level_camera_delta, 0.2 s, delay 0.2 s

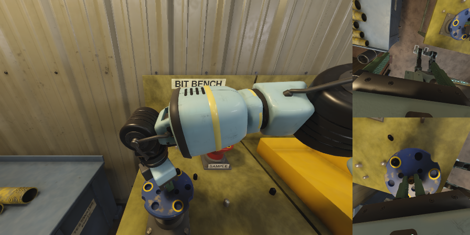R -25 321 239, 21 97 14, 49 2 -87, 16. L -296 89 86, 0 100 0, 100 0 0, 110. Base. Head 0 24. Camera 473, 0 41 91, 100 0 0

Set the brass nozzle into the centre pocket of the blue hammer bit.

R502519499499500500484 L500500501 B500500500
